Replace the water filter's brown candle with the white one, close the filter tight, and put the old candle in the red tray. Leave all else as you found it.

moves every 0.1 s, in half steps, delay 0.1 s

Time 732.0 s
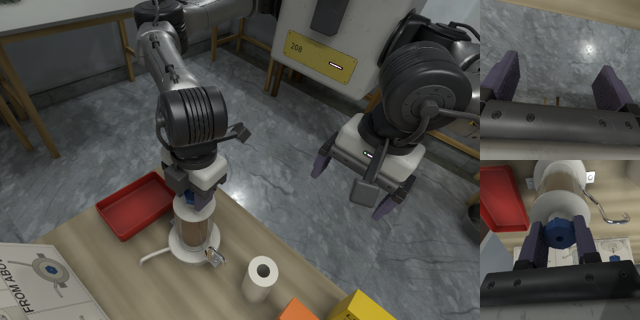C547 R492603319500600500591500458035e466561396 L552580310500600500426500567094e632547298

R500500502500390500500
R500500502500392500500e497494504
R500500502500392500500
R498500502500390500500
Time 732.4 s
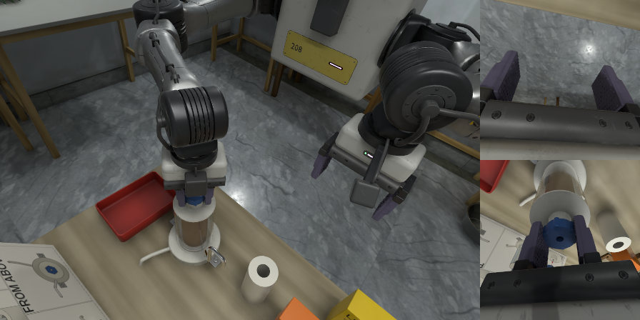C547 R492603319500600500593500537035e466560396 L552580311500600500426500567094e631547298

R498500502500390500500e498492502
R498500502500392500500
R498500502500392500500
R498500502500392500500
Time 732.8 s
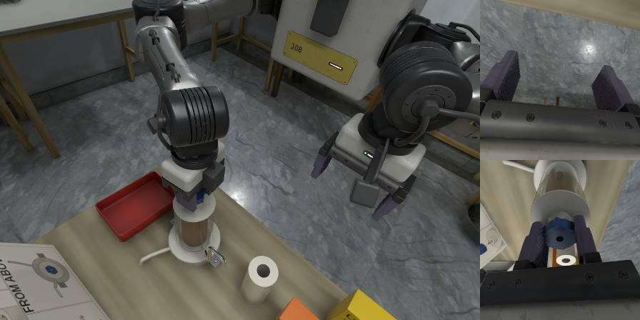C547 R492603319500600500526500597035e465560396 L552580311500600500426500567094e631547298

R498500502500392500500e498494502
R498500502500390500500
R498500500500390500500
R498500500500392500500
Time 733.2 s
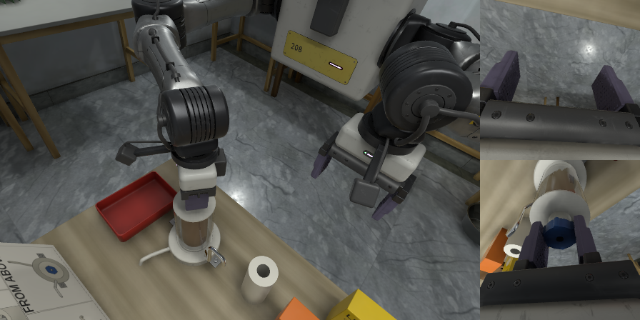C547 R492603319500600500456500590035e465559396 L552580311500600500426500567094e631547298

R498500500500392500500e500494498
R498500500500394500500
R498502500500412500500
R498502500500436500513
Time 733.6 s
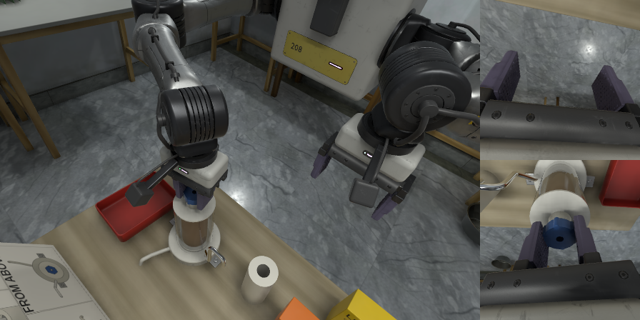C547 R492603319500600500403500526035e465558396 L552580311500600500426500567094e631547298

R498502500500464500500
hold
hold
hold
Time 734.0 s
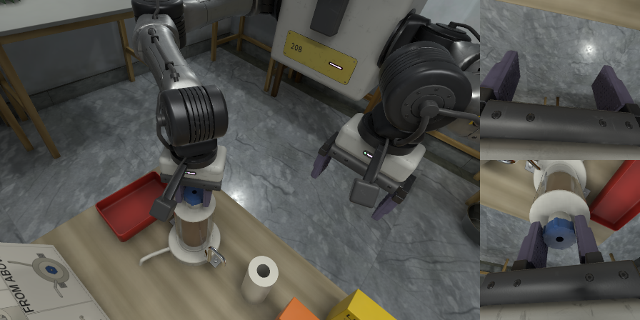C547 R491603319500600500400500510046e465559396 L552580311500600500426500567094e631547298

hold
hold
hold
R500498500500544500500
R500498500500590500500e500494498
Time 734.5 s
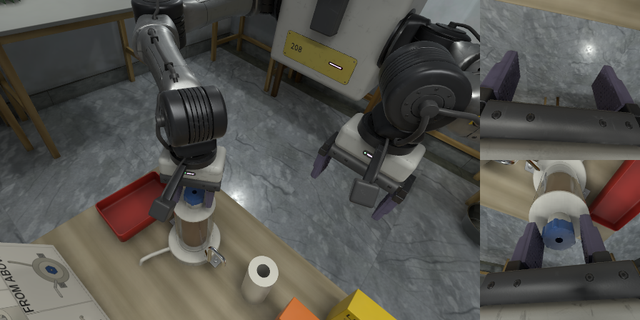C547 R491603319500600500403500523048e465559396 L552580311500600500426500567094e631547298

R500500500500606500500
R500500500500606500500
R500500500500608500500
R500500500500608500500e500500500
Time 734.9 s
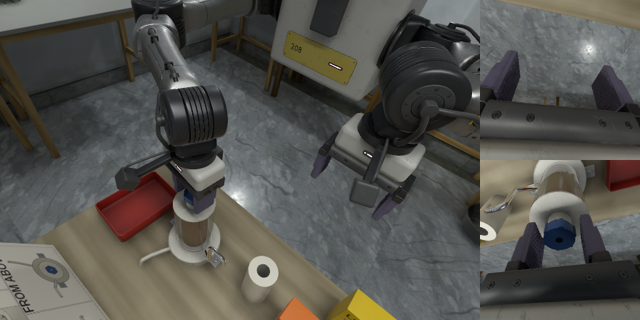C547 R491603319500600500449500586048e465559396 L552580311500600500426500567094e631547298

R500500500500606500500
R500500500500606500500
R500502500500608500500
R500500500500608500500e500500500
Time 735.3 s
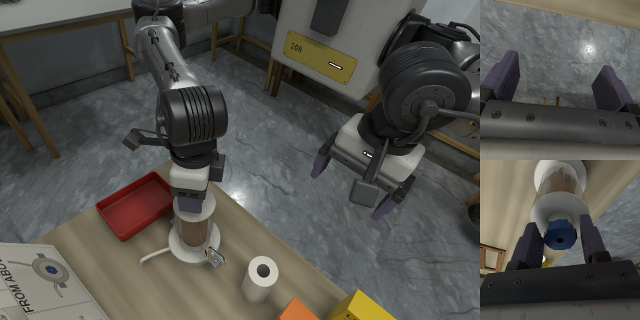C547 R491603319500600500536500593048e465560396 L552580311500600500426500567094e631547298

R500500500500606500500
R500500500500606500500
R500500500500608498500e500498500
R500500500500608498500
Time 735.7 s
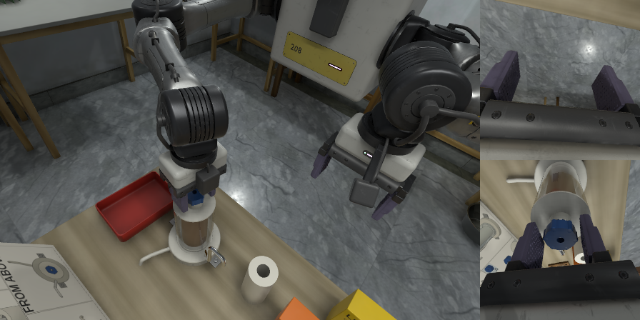C547 R492603319500600500588500547048e465560396 L552580311500600500426500567094e631547298

R500500500500606500500
R500502500500606500500
R500500500500606500500
R500500500500608500500e500502500
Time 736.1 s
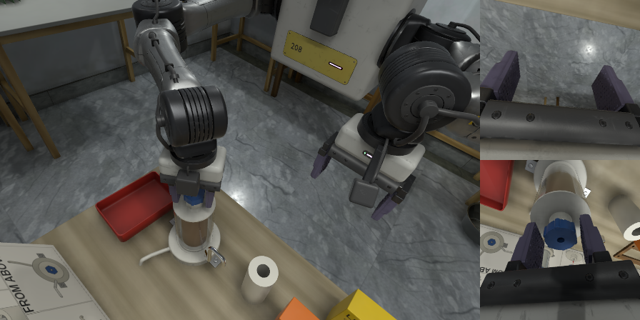C547 R491603319500600500595500470048e465561396 L552580311500600500426500567094e631547298

R500500500500608500500
R500498500500606500500
R500500500500606500500
R500500500500608500500e500500500
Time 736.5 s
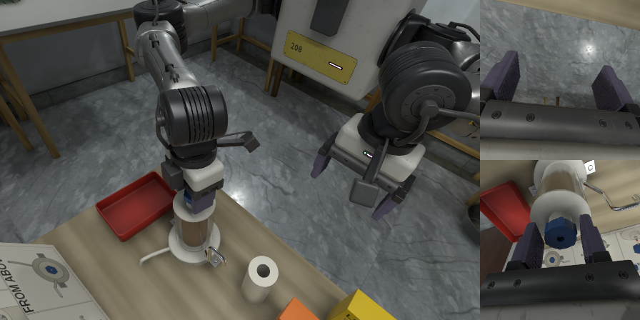C547 R491603319500600500544500410048e466563396 L552580311500600500426500567094e631547298

R500500500500608500500
R500500500500606500500
R502502500500606500500
R500500500500600500500
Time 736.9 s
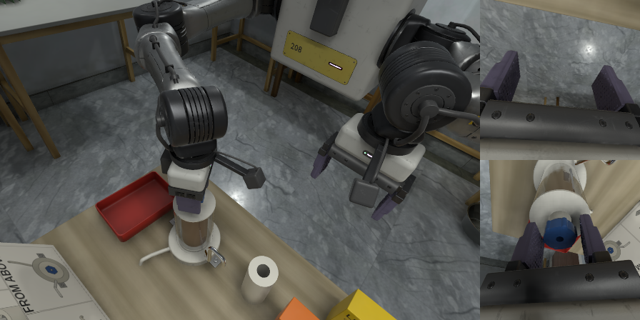C547 R492603319500600500466500406048e466564396 L552580311500600500426500567094e631547298

R500500500500562500500e500500500
R500500500500522500500
hold
R500500500500500500460
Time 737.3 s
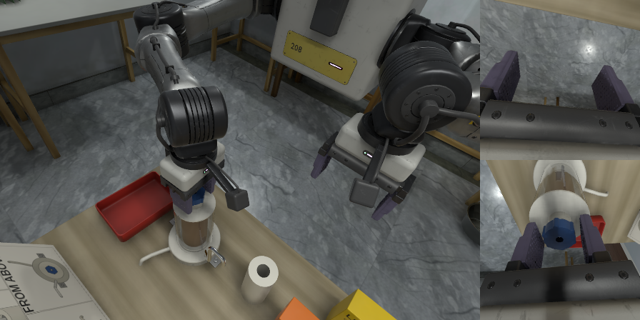C547 R492603319500600500441500419048e466564396 L552580311500600500426500567094e631547298

R500500500500500500460
R500500500500500500460
hold
R500500500500500500462
hold
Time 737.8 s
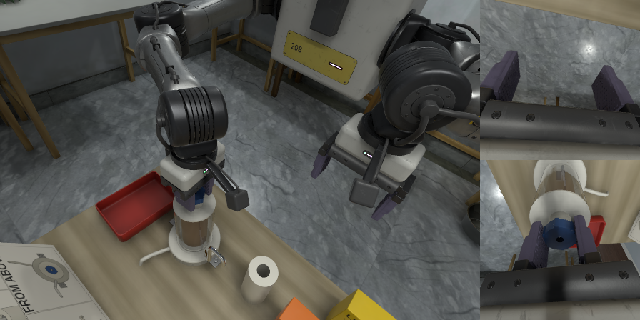C547 R492603319500600500441500419035e466564396 L552580311500600500426500567094e631547298

R500500500500492500500
R500500500500452500500
R500500500500412500500
R500500500500394500500e498490502
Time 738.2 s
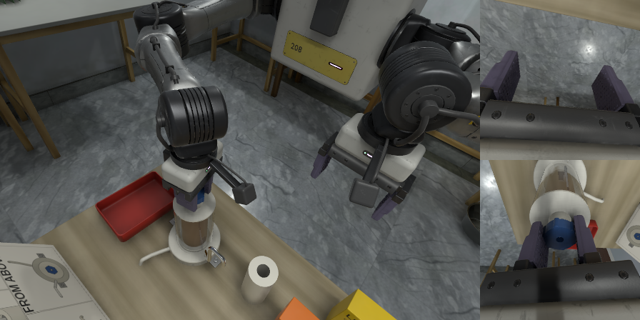C547 R492603319500600500481500402035e466564396 L552580311500600500426500567094e631547298

R500500500500390500500
R500500500500388500500
R500500500500388500500
R500500500500388500500e497492504
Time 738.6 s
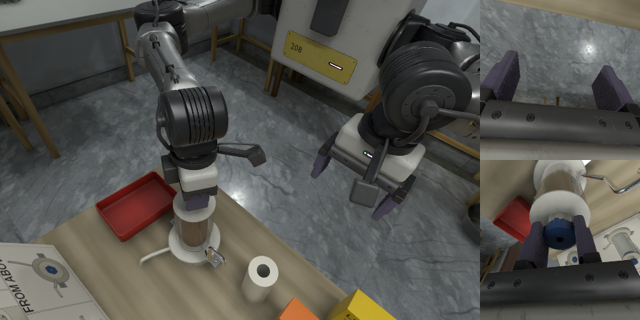C547 R492603319500600500552500414035e466562396 L552580311500600500426500567094e631547298

R500500502500390500500
R500500502500390500500
R500500502500388500500
R500500502500388500500e498490502
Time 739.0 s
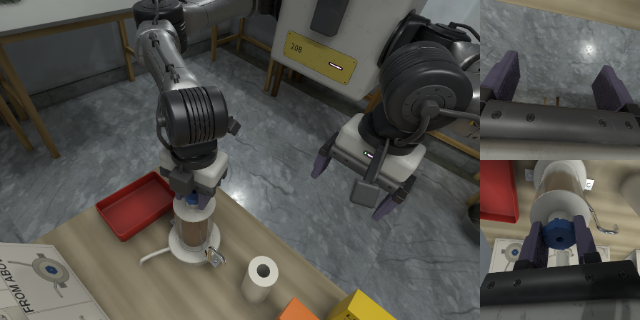C547 R492603319500600500598500481035e466561396 L552580310500600500426500567094e631547298

R500500502500388500500
R500500502500390500500
R498500502500390500500
R498500502500388500500e498494502
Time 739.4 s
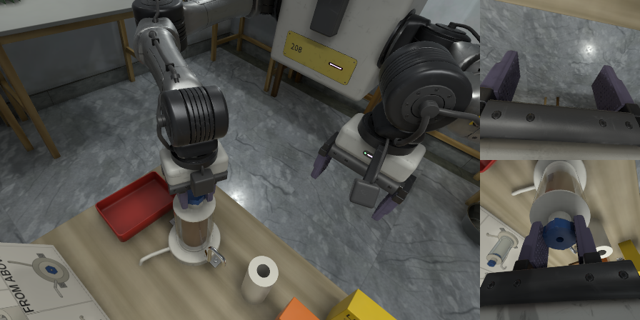C547 R492603319500600500573500568035e465560396 L552580311500600500426500567094e631547298

R498500502500388500500
R498500502500390500500
R498500502500390500500
R498500502500388500500e500494498
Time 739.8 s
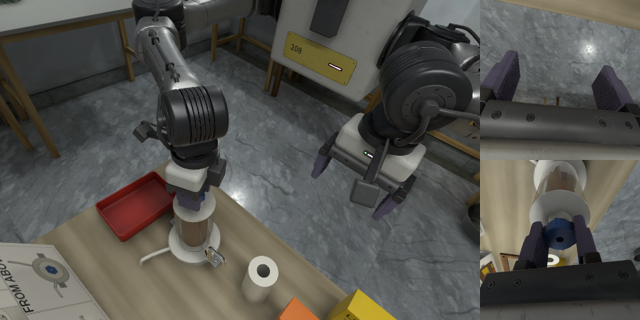C547 R492603319500600500509500600035e465560396 L552580311500600500426500567094e631547298

R498500502500388500500
R498502500500390500500
R498502500500390500500
R498502500500388500500e500494498
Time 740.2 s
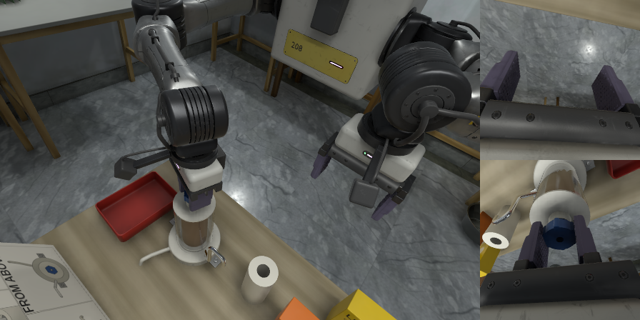C547 R492603319500600500425500566035e465559396 L552580311500600500426500567094e632547298

R498502500500392500500
R498502500500410500500
R498502500500434500513
R498502500500464500500
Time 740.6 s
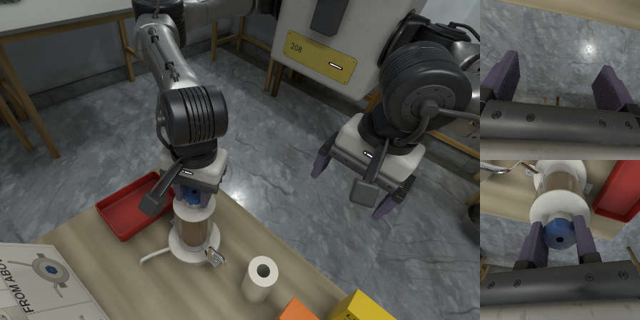C547 R492603319500600500401500516035e465558396 L552580311500600500426500567094e631547298

hold
hold
hold
hold
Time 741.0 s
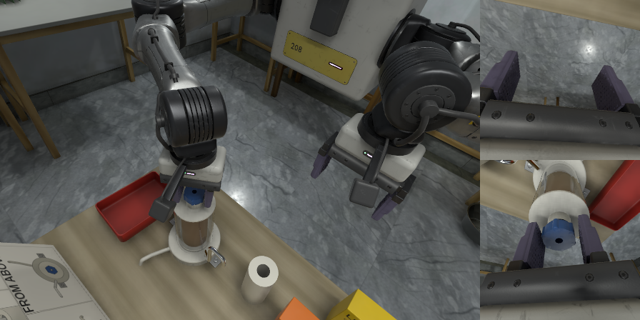C547 R491603319500600500401500510048e465559396 L552580311500600500426500567094e631547298

hold
hold
R500498500500544500500
R500500500500590500500e500496498
R500500500500606500500
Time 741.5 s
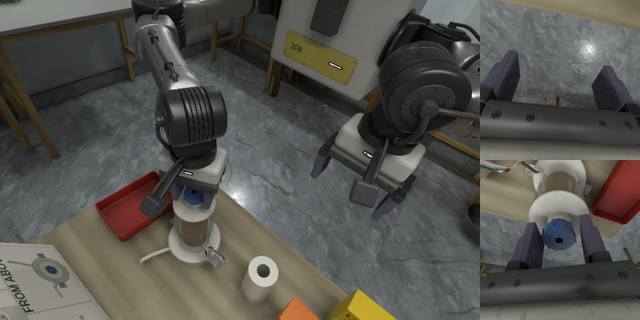C547 R492603319500600500409500542048e465558396 L552580311500600500426500567094e631547298

R500500500500606502500
R500500500500606500500
R500500500500608500500e500498500
R500500500500608500500
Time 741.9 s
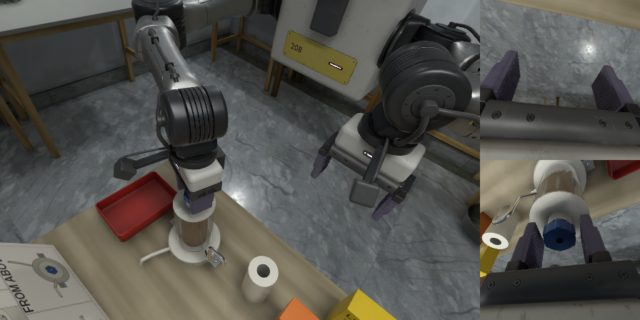C547 R492603319500600500467500594048e465559396 L552580311500600500426500567094e631547298

R500500500500608500500
R500500500500606500500
R500500500500606500500e500498500
R500500500500608500500
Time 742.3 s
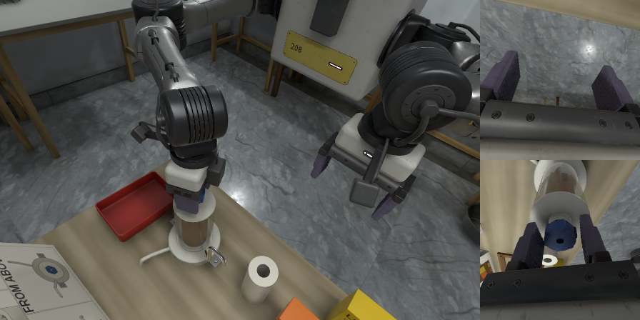C547 R492603319500600500545500589048e465559396 L552580311500600500426500567094e631547298

R500500500500608500500
R500502500500606500500
R500500500500606500500
R500500500500606500500e500498500
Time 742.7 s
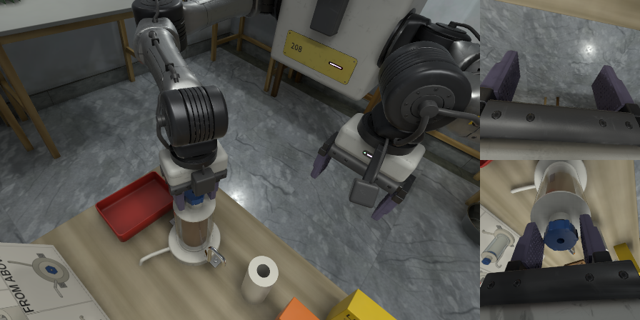C547 R492603319500600500596500529048e465561396 L552580311500600500426500567094e631547298

R500500500500608500500
R500500500500608500500
R500500500500606500500
R500500500500606500500e500504502
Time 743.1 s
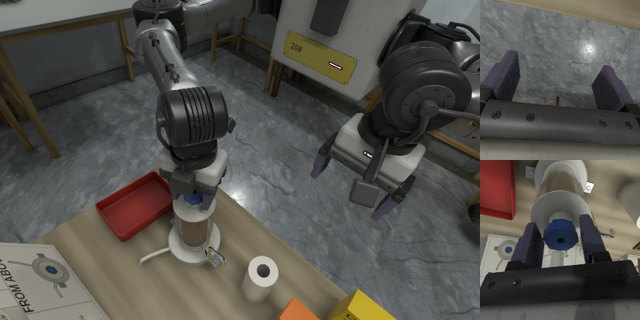C547 R492603319500600500582500443048e466561396 L552580311500600500426500567094e631547298

R500500500500606500500
R500500500500608500500
R500500500498608500500e500504498
R500500500500606500500
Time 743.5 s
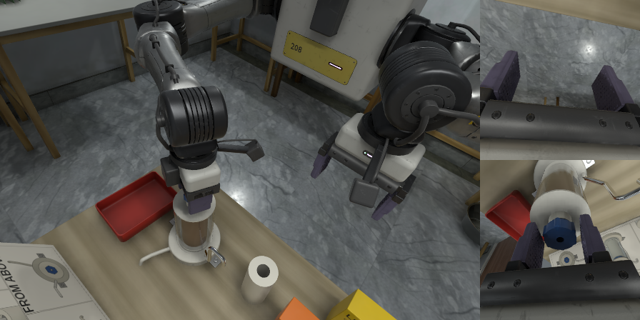C547 R492603319500600500525500403048e466562396 L552580311500600500426500567094e631547298

R500500500500606500500
R500500500500608500500e500504500
R502500500500600500500
R500500500500562500500
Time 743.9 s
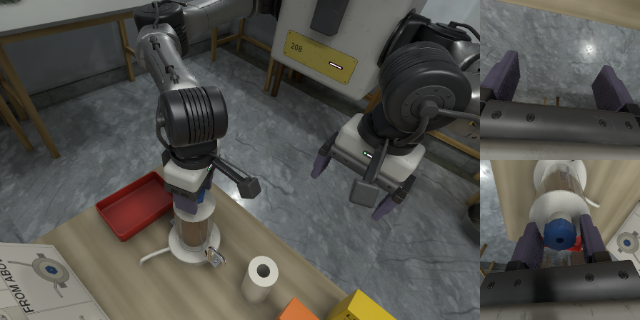C547 R492603319500600500444500417048e466564396 L552580311500600500426500567094e632547298

R500500500
hold
R500500500500500500460
R500500500500500500460
R500500500500500500460
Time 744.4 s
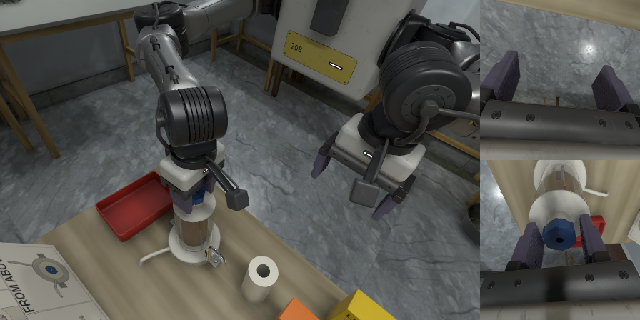C547 R492603319500600500441500419048e466564396 L552580311500600500426500567094e631547298

hold
R500500500500500500460
R500500500500500500490
R500500500500492500490
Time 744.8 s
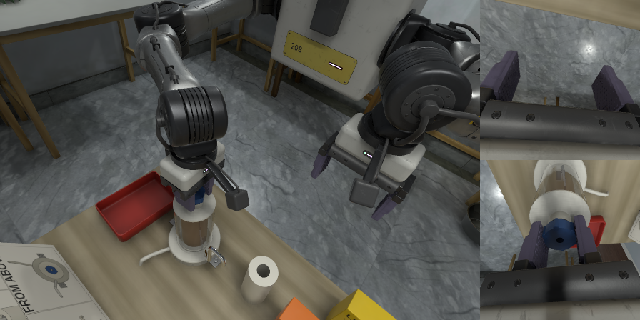C547 R492603319500600500441500419035e466564396 L552580311500600500426500567094e631547298

R500500500500454500490
R500500500500412500500
R500500500500392500500e498488502
R500500500500390500500
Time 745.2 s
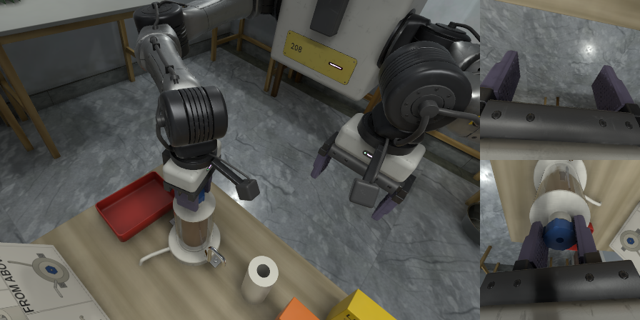C547 R492603319500600500481500402035e466563396 L552580311500600500426500567094e631547298

R500500500500390500500
R500500500500388500500
R500500500500388500500e497492504
R500500502500388500500
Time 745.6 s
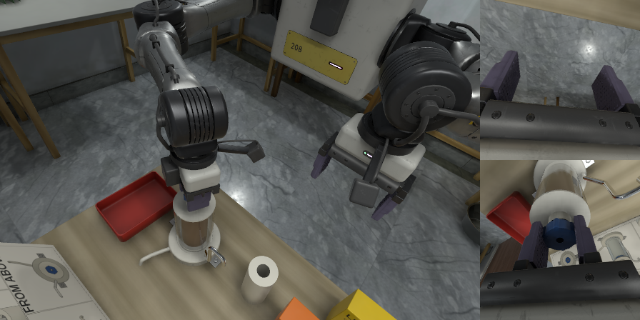C547 R492603319500600500560500420035e466562396 L552580311500600500426500567094e631547298

R500500502500388500500
R500500502500390500500
R500500502500390500500e498492502
R500500502500388500500
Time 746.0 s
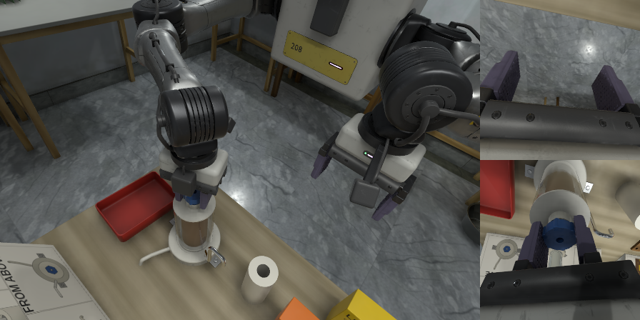C547 R492603319500600500600500501035e465561396 L552580310500600500426500567094e632547298

R500500502500388500500
R498500502500390500500
R498500502500390500500e498492502
R498502502500388500500
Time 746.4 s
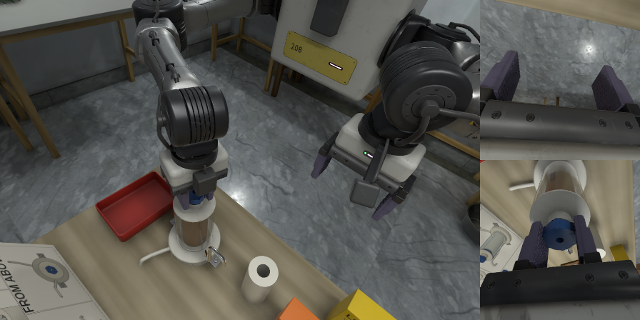C547 R492603319500600500574500568035e465560396 L552580311500600500426500567094e631547298

R498502502500388500500
R498502502500390500500
R498502502500390500500e500496498
R498502502500388500500
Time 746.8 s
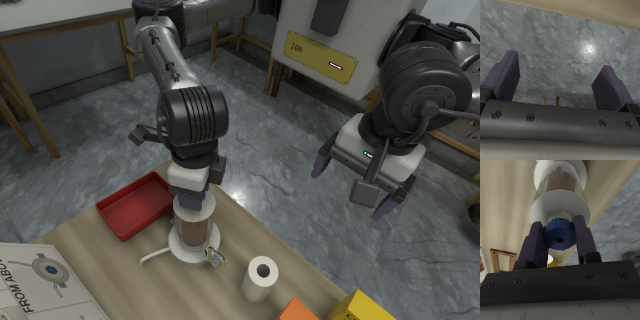C547 R492603319500600500499500600035e465559396 L552580311500600500426500567094e632547298

R498502500500388500500
R498502500500390502500
R498502500500390502500e500496498
R498502500500392500500
